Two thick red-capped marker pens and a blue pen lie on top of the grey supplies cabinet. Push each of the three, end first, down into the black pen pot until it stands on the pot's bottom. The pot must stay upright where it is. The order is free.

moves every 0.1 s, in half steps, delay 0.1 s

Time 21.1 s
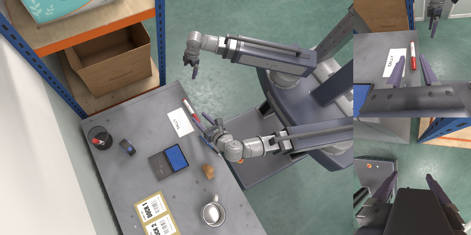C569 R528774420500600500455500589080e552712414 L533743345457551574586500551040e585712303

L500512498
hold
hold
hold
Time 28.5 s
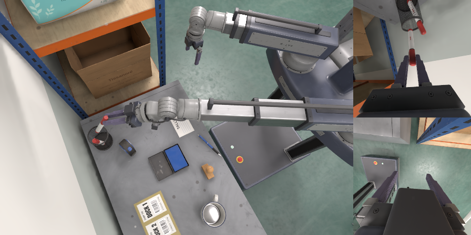C569 R528738420500600500455500589080e552676414 L444703325410543499493485401019e525676324

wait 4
L494516497501500490500
L484536496501500480500
L474552496500502472500
L470560498501502466500
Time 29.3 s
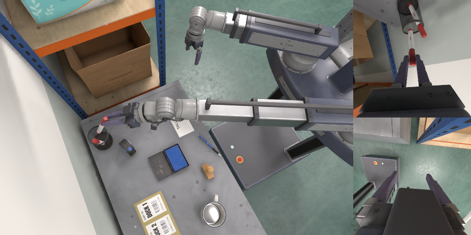C569 R528738420500600500455500589080e552676414 L442708325414551499492485401019e519676324

L470560498501500464500
L474554498501500466500
L478544499500500472500
L482534497500500476500
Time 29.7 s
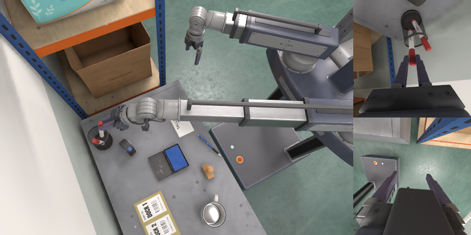C569 R528738420500600500455500589080e552676414 L436719325428570500488488401019e504676324

L486526498501500480500
L488522498501500482500
L490516499500500486500
L492512501498502488500
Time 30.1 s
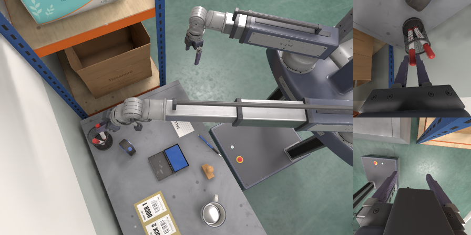C569 R528738420500600500455500589080e552676414 L432725324439579500487490401019e495676324

L495508503495506491500
L497504506495508493500
L499500506494508497500
L501500504496508497500
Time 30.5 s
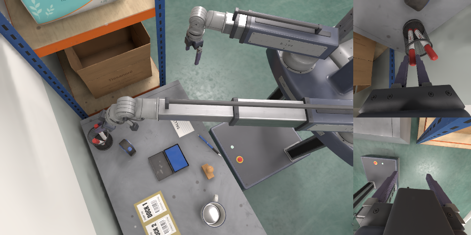C569 R528738420500600500455500589080e552676414 L431727325443582500482488402019e492676325

hold
hold
L500500500500500498500
hold
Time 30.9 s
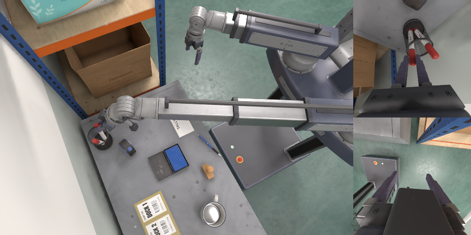C569 R528738420500600500455500589080e552676414 L431727326443582500480486403019e492676325

hold
L500498498500500500500
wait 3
L500498498500500500511
hold
